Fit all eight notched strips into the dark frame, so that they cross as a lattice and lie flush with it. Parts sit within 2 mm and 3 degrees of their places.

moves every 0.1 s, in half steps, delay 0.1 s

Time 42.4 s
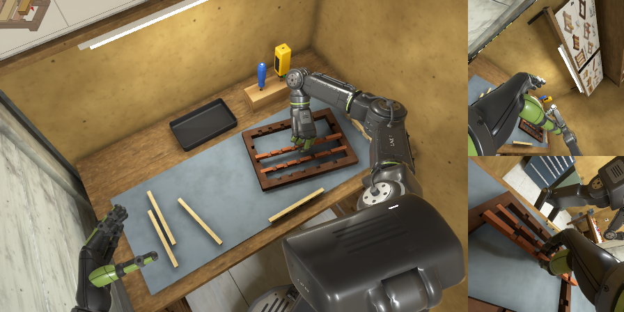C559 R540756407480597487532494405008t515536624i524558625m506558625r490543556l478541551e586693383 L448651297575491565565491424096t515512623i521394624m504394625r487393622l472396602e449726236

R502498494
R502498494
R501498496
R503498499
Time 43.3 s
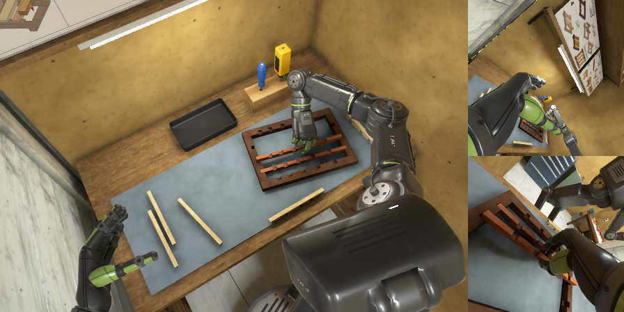C559 R540757406480597487532494405008t515536624i524558625m506558625r490543556l478541551e587693383 L448651297575491565565491424096t515512623i521394624m504394625r487393622l472396602e449726236

R507502498501502496500
R503504497502500494500
R503504499t502512496m500495498
R503502499501500496500t503514496i499493498
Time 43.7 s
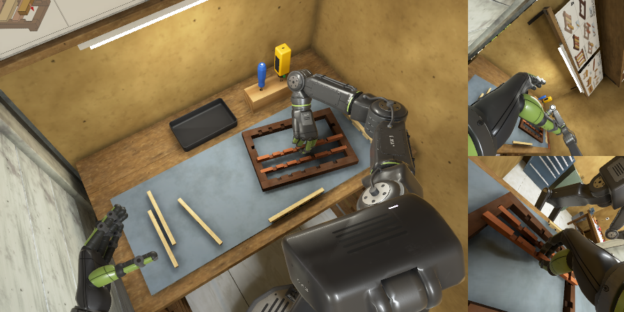C559 R541758407484598487531493405007t514535624i524558625m506558625r490543556l478541551e586693383 L448651297575491566565491424096t515512623i521394624m504394625r487393622l472396602e450726236

R502500501t503512496i499494498
Rt503513496i499493498
R501498498t502511497i499494498
R499500496
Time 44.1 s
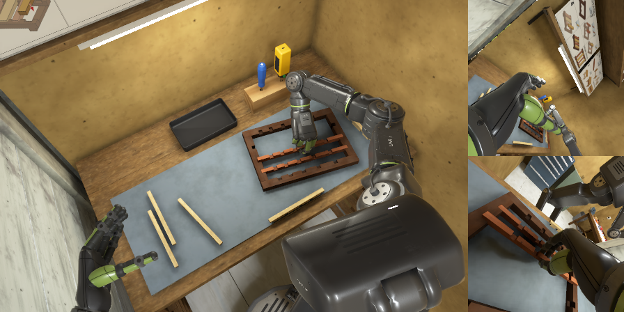C559 R541759407485598488531493405007t515536624i524558625m506558625r490543556l478541551e585694383 L448651297575491566565491424096t515512623i521394624m504394625r487393622l472396602e449726236

R499502496499500502500
R499504496t502511496
R499506496
R499508497
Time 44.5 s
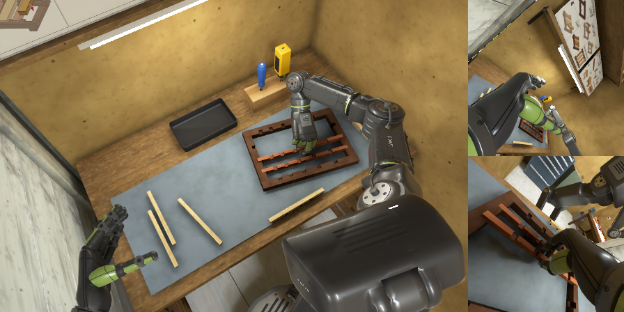C559 R541760407484598487531493405008t515535625i524558625m506558625r490543556l478541551e585694383 L449651297575491565565491424096t515512623i521394624m504394625r487393622l472396602e449726236

R501508498
R501504498
hold
Rt502513496i498493497
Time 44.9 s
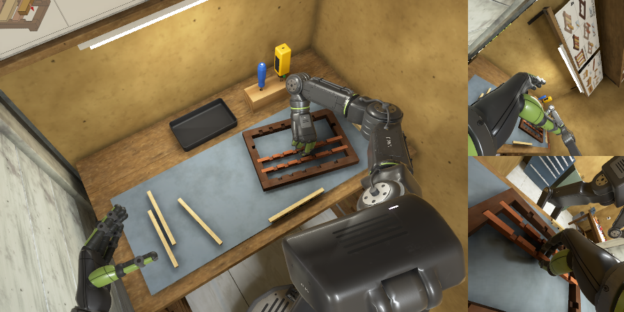C559 R541761407484598487531493405007t515536624i524558625m506558625r490543556l478541551e585695383 L448651297575491565565491424096t515512623i521394624m504394625r487393622l472396602e450726236

Rt502514495m500494497
Rt503516495i498492497m500493497
R499500496
hold
Rt502512496i499494498m500495498
Rt501504499i500498499m500498499
R501498498t500499500i500501500m500501500
Rt500497500i500503500m500503500
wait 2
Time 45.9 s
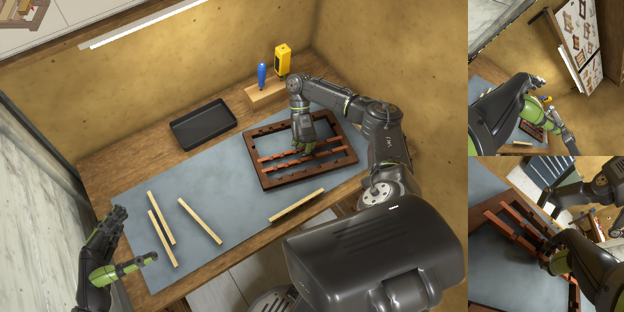C559 R541762407484598487531493405011t515534624i523560625m507560625r490543556l478541551e584695383 L448651297575491565565491424096t515512623i521394624m504394625r487393622l472396602e450726236

Rt500499500r500499502l500499501
Rt500499500i500501500m500501500r500498505l500498505
Rr500499504
R501494496r500498506
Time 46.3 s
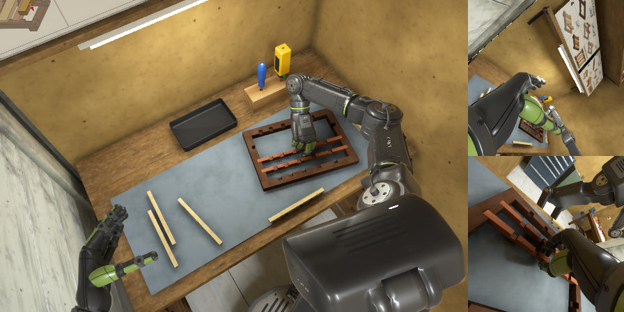C559 R541762407484598487531493405014t515532624i523561625m507562625r490542559l478540554e584695383 L448651297575491565565491424096t515512623i521394624m504394625r487393622l472396602e449726236

R502484494504500499500r500499505l501500502e512484502
R504472493511500498500
R508454490522500492500r500500502l501500502
R511442487528498491500r500500502l500500502
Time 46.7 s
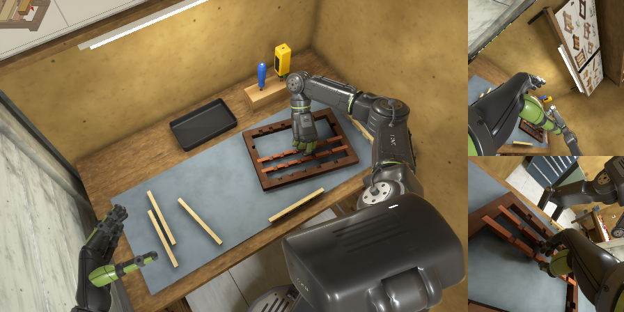C559 R542756406487599496531500405015t515532624i523562625m507562625r490541565l479539557e590689383 L448651297575491565565491424096t515512623i521394624m504394625r487393622l472396602e450726236

R515440486532498492500
R517446487534496493500t500498500i500502500m499502500l500500502
R521456488536494493500
R524464491536492493500
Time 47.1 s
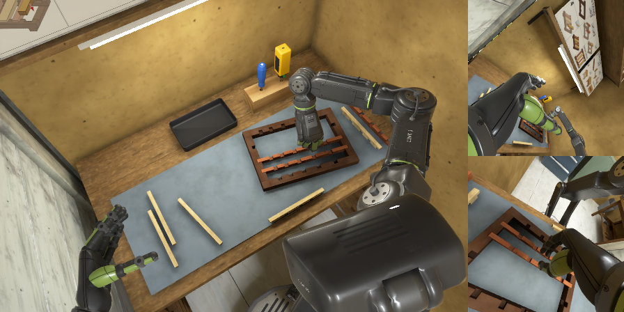C559 R546746405492598519534520408017t515531624i523563625m506563625r490541566l479539559e599681382 L449651297575491565565491424096t515512623i521394624m504394625r487393622l472396602e450726236

R525472494534490494500
R525480494533490496500
R527486494534490499500
R527490496534490501500
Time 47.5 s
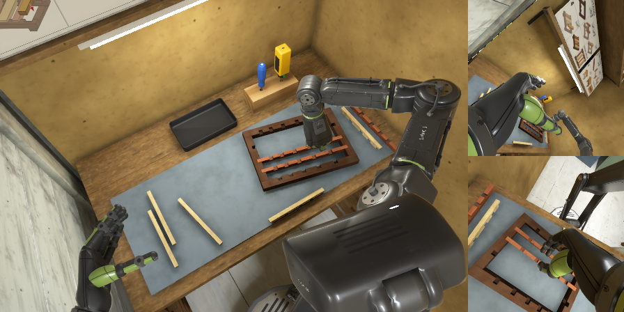C559 R551741405493590544541543419019t514530624i523564625m506564625r490541566l479539560e607671379 L448651297575491565565491424096t515512623i521394624m504394625r487393622l472396602e450726236

R526492498535490503500
R525492500534490505500
R523492501533490509500
R521494501532490511500
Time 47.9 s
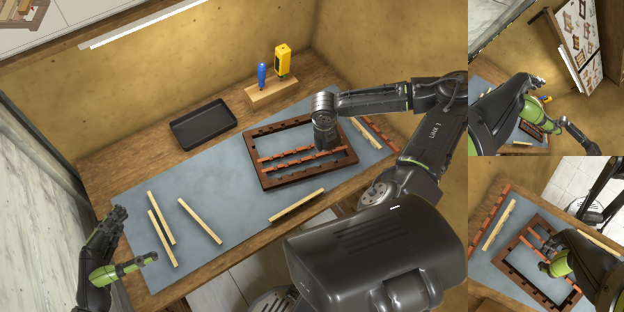C559 R557739407487575565544563437019t514530624i523564625m506564625r490541566l479539560e614660374 L449651297575491565565491424096t515512623i521394624m504394625r487393622l472396602e450726236

R518494502532490513500
R515494505530488517500
R512496508530486518500
R509498511527484520500e517474476
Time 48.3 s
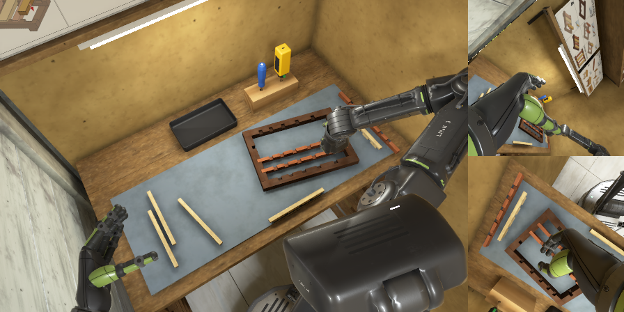C559 R560738409474554580541581458019t514530624i523564625m506564625r490541566l479539560e618649369 L448651297575491565565491424096t515512623i521394624m504394625r487393622l472396602e450726236

R506498513522482522500e517482474
R503498516521480524500
R500500519520478523500
R497500522516476522500
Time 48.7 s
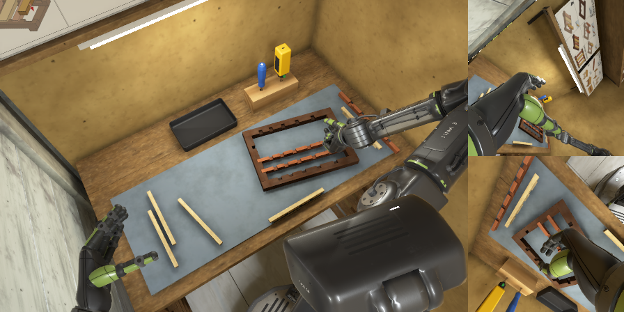C559 R560737412455534583530593478019t514530624i523564625m506564625r490541566l479539560e622645363 L449651297575491565565491424096t515512623i521394624m504394625r487393622l472396602e449726236

R494502523513474519500
R492504525511470518500
R489504526507468517500
R491504527504466514500
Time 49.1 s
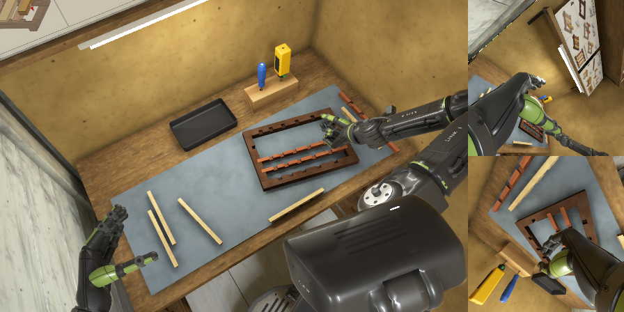C559 R558738419432517571517598493019t514530624i523564625m506564625r490541566l479539560e627649359 L449651297575491565565491424096t515512623i521394624m504394625r487393622l472396602e449726236

R490506528502464511500
R490506528502464507500
R493506527499464502500
R493506527498464499500
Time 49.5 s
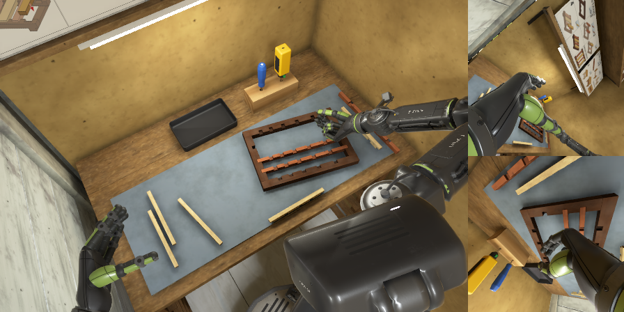C559 R555739424416512553513599498019t514530624i523564625m506564625r490541566l479539560e629656358 L449651297575491565565491424096t515512623i521394624m504394625r487393622l472396602e449726236

R495504526497464497500
R498504525496464492500
R503504522496466488500
R506504521497468484500
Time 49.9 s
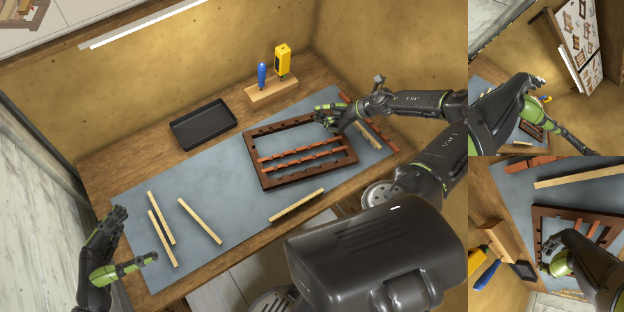C559 R555741430405518525519598500019t514530624i523564625m506564625r490541566l479539560e625661364 L449651297575491566565491424096t515512623i521394624m504394625r487393622l472396602e449726236

R509502518496470480500
R511500516497472478500
R516500514498474476500
R520500511496476473500
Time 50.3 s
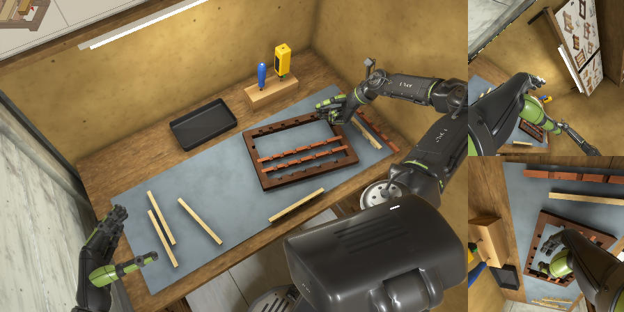C559 R557743433405532505532595503019t514530624i523564625m506564625r490541566l479539560e621662368 L449651297575491566565491424096t515512623i521394624m504394625r487393622l472396602e449726236

R520500509497478472500
R523498508499480470500
R525496506499480470500
R528496505500482468500
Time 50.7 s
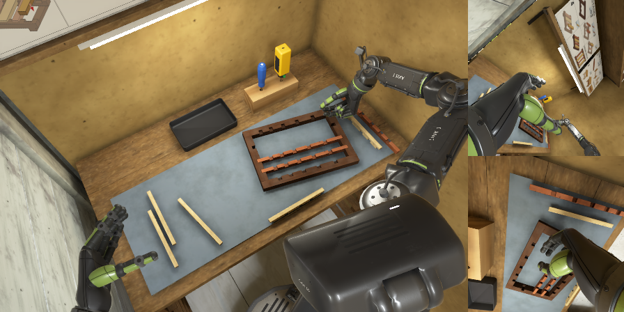C559 R563744435417554487554584509019t514530624i523564625m506564625r490541566l479539560e616664372 L448651297575491566565491424096t515512623i521394624m504394625r487393622l472396602e449726236

R530498504503484467500
R531498502503484467500
R532496500503486467500
R534496499503486467500
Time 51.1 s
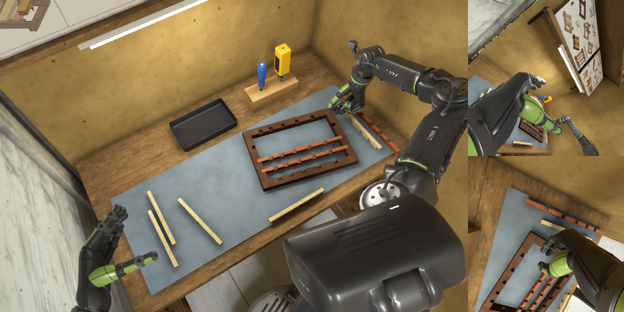C559 R570745435433571480570570516019t514530624i523564625m506564625r490541566l479539560e615665374 L448651297575491566565491424096t515512623i521394624m504394625r487393622l472396602e449726236

R535496497503486467500
R535498497505488466500
R537498498507488467500
R539498498507486467500
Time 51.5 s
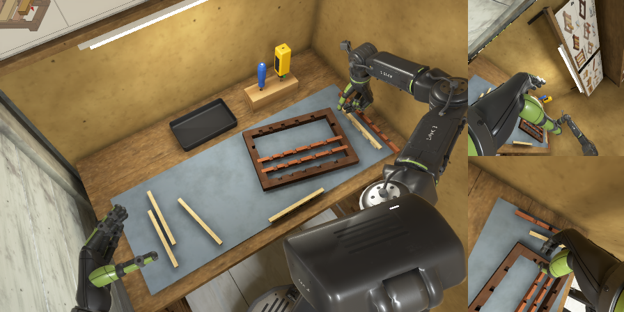C559 R579745435456587477583549525019t514530624i523564625m506564625r490541566l479539560e613666375 L448651297575491566565491424096t515512623i521394624m504394625r487393622l472396602e449726236

R541496497507486467500
R541498497507486467500
R542502500508484469500
R545508498510482470500
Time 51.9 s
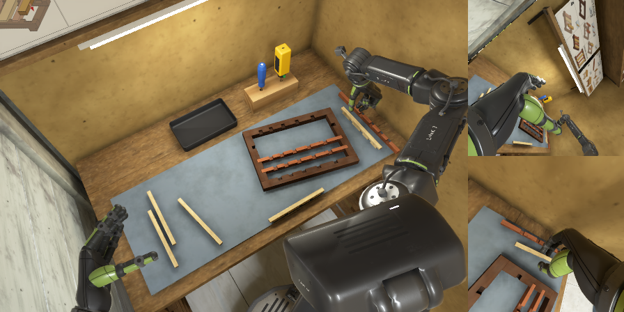C559 R590746436485597479589523539019t514530624i523564625m506564625r490541566l479539560e614665374 L448651297575491566565491424096t515512623i521394624m504394625r487393622l472396602e449726236

R547518499511482472500
R544526500511484474500
R532532500508486482500
R520534498504490489500
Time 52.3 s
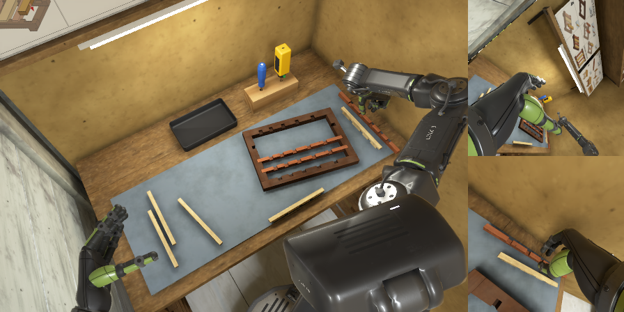C559 R599751436504599485587504550019t514530624i523564625m506564625r490541566l479539560e614665374 L449651297575491565565491424096t515512623i521394624m504394625r487393622l472396602e449726236

R509528497
R503518499
hold
hold
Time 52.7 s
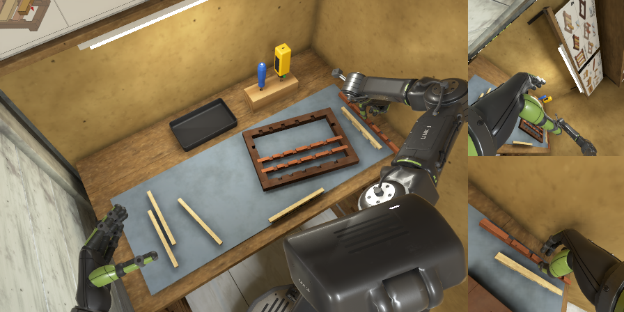C559 R601757437508599486585501552019t514530624i523564625m506564625r490541566l479539560e613667375 L448651297575491566565491424096t515512623i521394624m504394625r487393622l472396602e449726236

R501496496
hold
hold
hold
R503506499502500501500
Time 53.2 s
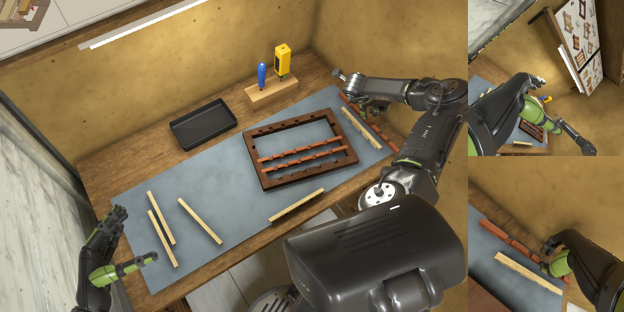C559 R601757437508599486585501552019t514530624i523564625m506564625r490541566l479539560e613667375 L449651297575491566565491424096t515512623i521394624m504394625r487393622l472396602e449726236

R504516501
R502520501
R501520498
R501516496
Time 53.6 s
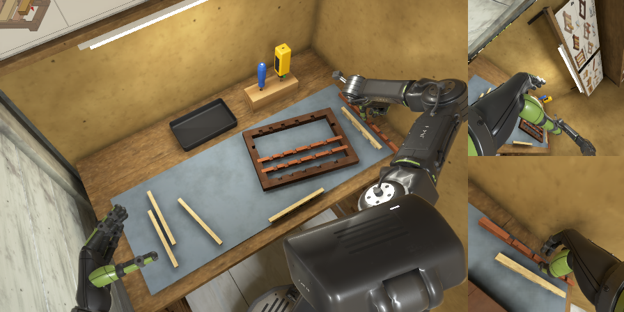C559 R602761437507599487585501552019t514530624i523564625m506564625r490541566l479539560e611669376 L449651297575491566565491424096t515512623i521394624m504394625r487393622l472396602e449726236

R501510496t501505500i500496500m500496500
R497504497
R497502497t500505500i500496500m500496500
Rt500504500i500496500m500496500
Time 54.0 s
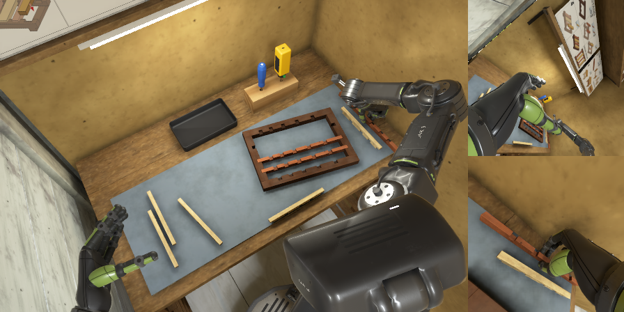C559 R602764437507599487585500552013t515533624i523561625m506561625r490541566l479539560e610670377 L448651297575491565565491424096t515512623i521394624m504394625r487393622l472396602e449726236

R499498497t500499500i500496500m500496500
Rt500502500i500499500m500499500
Rt501509497i499498499m500498498r500500498l500500499
Rt502516495i499496498m500496498r500500497l501500497
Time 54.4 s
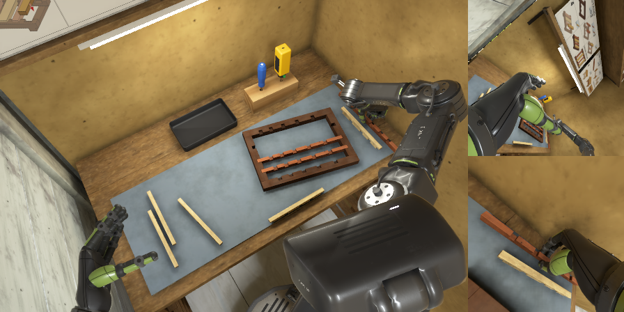C559 R601764437508599487585500552010t515533625i524558626m506558625r490541566l479539560e610670377 L448651297575491566565491424096t515512623i521394624m504394625r487393622l472396602e449726236

Rt502516494i499494497m500494497
R501494496i499492497m500493497r500500497l501501497
R501484496t501514495r500500497l501500498
R501470498l500500498
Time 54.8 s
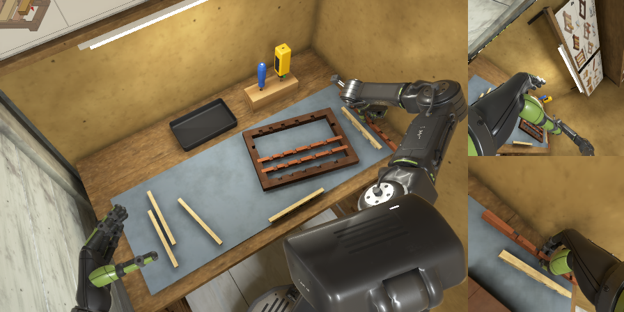C559 R601764437507599487585500552007t515537624i523559625m506559625r490540563l479540557e610670377 L448651297575491566565491424096t515512623i521394624m504394625r487393622l472396602e449726236

R500454500m499492497r500500497l500500498
R499440497500502500500
R493436496501508498500r500501497l500501498
R484442492501514496500
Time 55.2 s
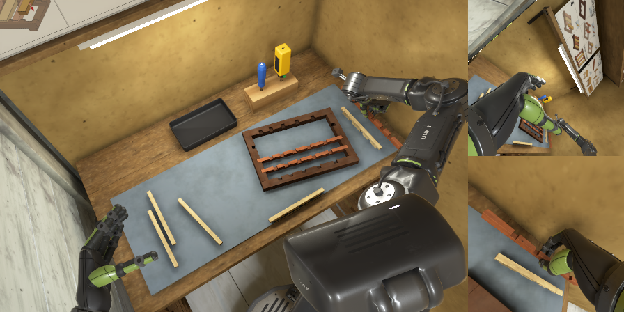C559 R601753437507599487586500551007t515537624i524559625m506559625r490540559l479540554e614665374 L449651297575491565565491424096t515512623i521394624m504394625r487393622l472396602e449726236

R472462490502520494500
R463480490503528492500r500501498l500501498
R460492488503534492500
R456496485501536496500
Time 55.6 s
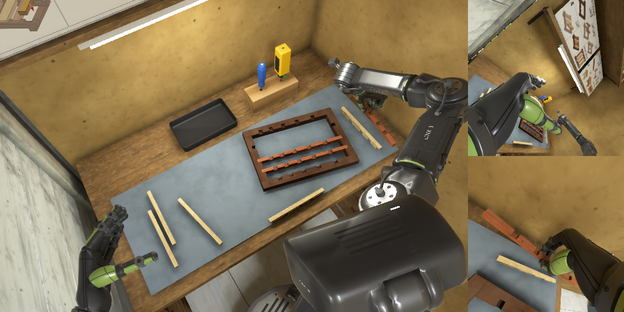C559 R594746435510599487594495535007t515537624i524559625m506559625r490542557l478541552e609669377 L448651297575491566565491424096t515512623i521394624m504394625r487393622l472396602e449726236

R456498485501536498500r499501499
R458498486499536502500e461518521
R458498486498536506500e462510519
R458496486499536510500e470510513
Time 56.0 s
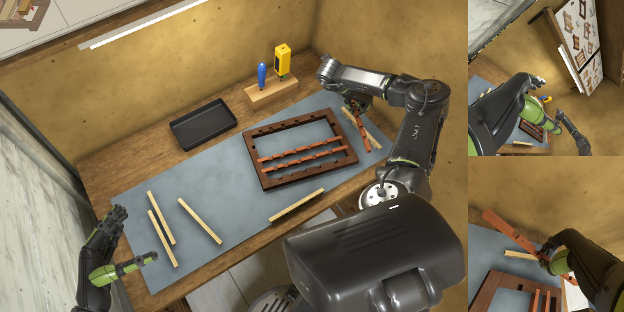C559 R586746433507599485599495511007t515537624i524559625m506559625r490542556l478542551e603673381 L448651297575491566565491424096t515512623i521394624m504394625r487393622l472396602e449726236

R460498487499534515500
R465498486501534517500
R465496486502532518500
R465496484504532518500
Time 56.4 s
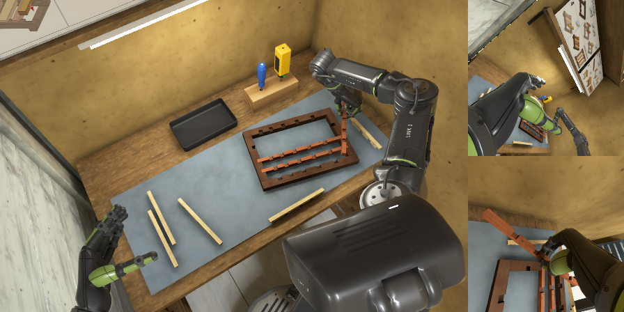C559 R576746430493599484599505484007t515537624i524559625m506559625r490543556l478542551e598675383 L448651297575491566565491424096t515512623i521394624m504394625r487393622l472396602e449726236

R465498484506532519500
R463498485507532517500
R461496485506534515500
R459496484504534512500
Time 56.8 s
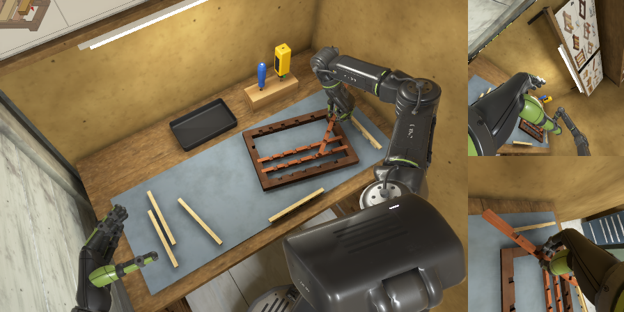C559 R567746428476597492590519461007t515537624i524559625m506559625r490543556l478542551e599674382 L449651297575491565565491424096t515512623i521394624m504394625r487393622l472396602e449726236

R457498483504536508500
R455498483501536503500
R455496483499536497500
R456496485495536496500
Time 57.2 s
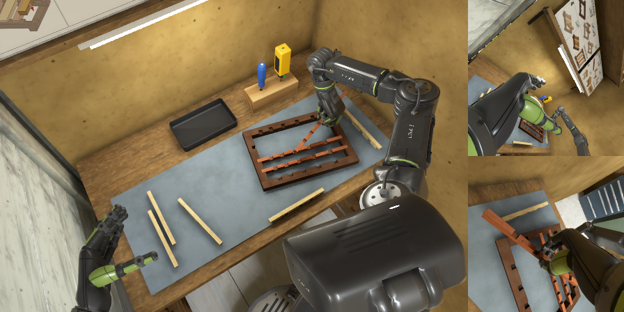C559 R557746425470595502575525439007t515537624i524559625m506559625r490543556l478542551e598675383 L449651297575491565565491424096t515512623i521394624m504394625r487393622l472396602e449726236

R456496487489534494500
R456496487488534492500
R458500488486534491500
R458504488485532493500
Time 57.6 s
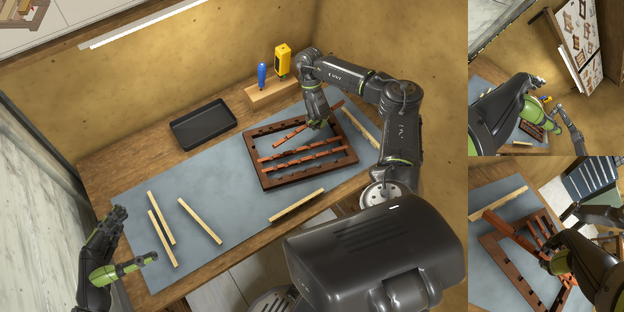C559 R546746422477597503554515417007t515537624i524559625m506559625r490543556l478542551e588680386 L448651297575491566565491424096t515512623i521394624m504394625r487393622l472396602e449726236

R460510487487530494500
R466518488487528494500
R475526492491522497500
R483528494494514498500
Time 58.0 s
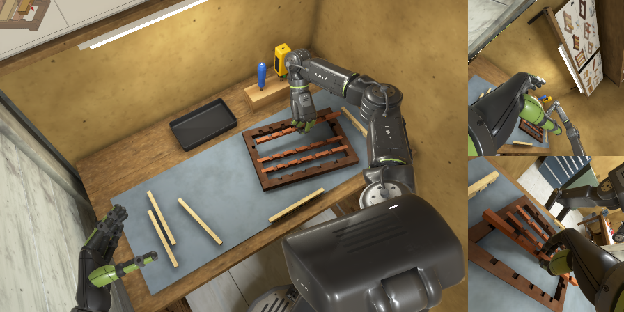C559 R539749420481598497536504407007t515537624i524559625m506559625r490543556l478542551e580683387 L448651297575491565565491424096t515512623i521394624m504394625r487393622l472396602e449726236

R493522496
R499514496
R501506496
R501500496500500500500
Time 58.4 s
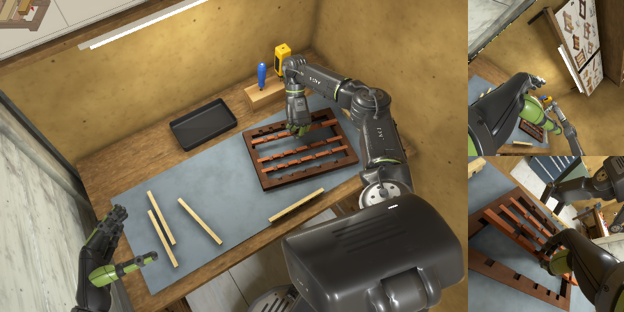C559 R537754420482598496530501405007t515537624i524559625m506559625r490543556l478542551e576686387 L448651297575491566565491424096t515512623i521394624m504394625r487393622l472396602e449726236

hold
R501496498
hold
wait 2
R499500502493498502500
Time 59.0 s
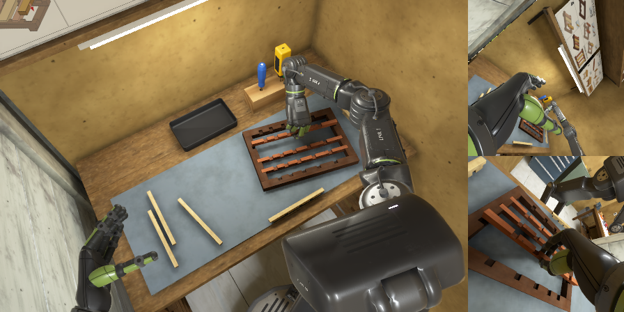C559 R537755420482598496530501405007t515537624i524559625m506559625r490543556l478542551e576686387 L448651297575491566565491424096t515512623i521394624m504394625r487393622l472396602e449726236

R498504506487496502500
R497502503489496501500
Rt500513496m500492496
R501502496
